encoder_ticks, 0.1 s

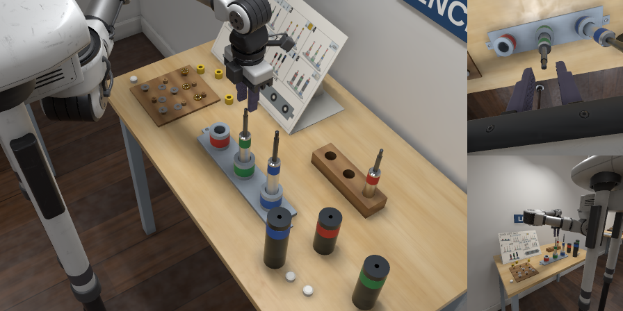R joints -55 97 77 132 77 94 101, 577 -74 259, 1 0 -100, 1 -100 0, 30. Torso joints 664. Base. Camera 67 -784 1074, 37 55 -75, 83 -55 0
1426,3150,2929,3555,2921,3122,3193,30,664,0,0,2048

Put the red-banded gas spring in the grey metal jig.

1479,3182,2896,3492,2880,3143,3191,30,664,0,0,2048
